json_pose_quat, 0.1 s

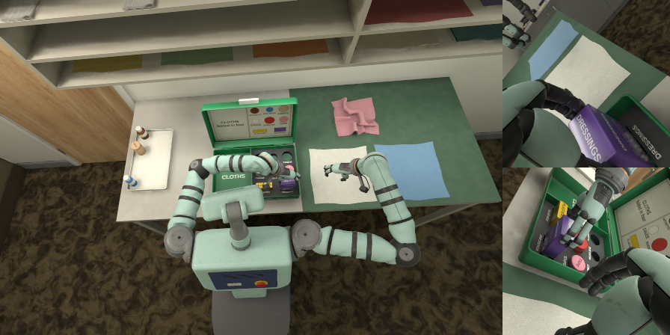R 367 -380 181, 0 0 -100, 46 89 0, 48, tips 13 9 104, 18 69 106, 3 70 105. L 388 -196 104, 0 0 -100, 1 100 0, 57, tips 13 -6 104, 17 -75 105, 4 -75 105. Base. Camera -11 -97 1209, 40 5 -92, -4 -100 -7
{"right": {"position": [0.367, -0.380, 0.181], "rotation": [0.001, -0.235, -0.972, 0.000], "gripper": 0.048, "thumb": [0.013, 0.009, 0.104], "index": [0.018, 0.069, 0.106], "middle": [0.003, 0.070, 0.105]}, "left": {"position": [0.388, -0.196, 0.104], "rotation": [0.001, 0.003, 1.000, 0.000], "gripper": 0.057, "thumb": [0.013, -0.006, 0.104], "index": [0.017, -0.075, 0.105], "middle": [0.004, -0.075, 0.105]}, "base": [0.000, 0.000, 0.000]}

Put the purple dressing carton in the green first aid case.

{"right": {"position": [0.368, -0.380, 0.181]}, "left": {"position": [0.390, -0.196, 0.101], "gripper": 0.042, "thumb": [0.014, -0.020, 0.104], "index": [0.018, -0.065, 0.105], "middle": [0.004, -0.070, 0.104]}}
